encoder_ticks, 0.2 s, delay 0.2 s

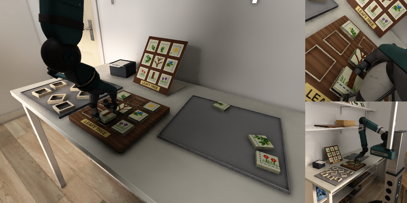R joints -6 57 138 -48 1, 405 50 50, -7 1 -100, 99 8 -7, 30, tips 15 15 124, 15 76 125, 7 43 68. Torso joints 782. Camera 172 -353 351, 66 57 -50, 66 -75 2
1985,2700,3618,1498,2063,30,15,15,124,15,76,125,7,43,68,782

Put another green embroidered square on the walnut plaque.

1989,2715,3605,1494,2059,15,15,20,123,15,71,125,7,43,68,782
